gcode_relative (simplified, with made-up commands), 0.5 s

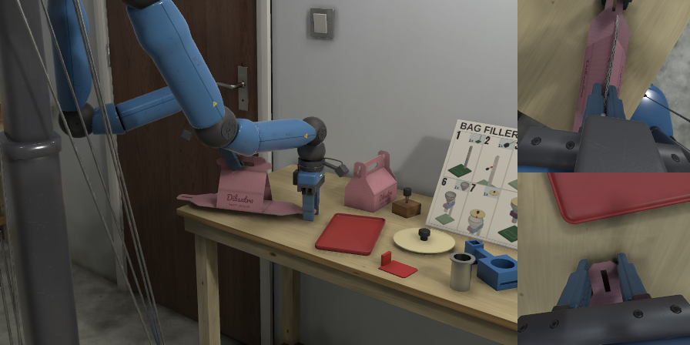R 554 -132 15, 0 0 -100, -79 -62 0, 37. L 425 32 129, 29 -37 -88, -78 -62 0, 8. Base. Camera -476 -1521 702, 50 80 -32, 85 -53 -1

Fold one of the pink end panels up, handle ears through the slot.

T1 G91 G1 X-11.1 Y15.0 Z42.6 A0.0 B0.0 C0.0 S31.5
T2 G91 G1 X-0.1 Y-0.6 Z-12.5 A0.0 B0.0 C0.0 S6.9
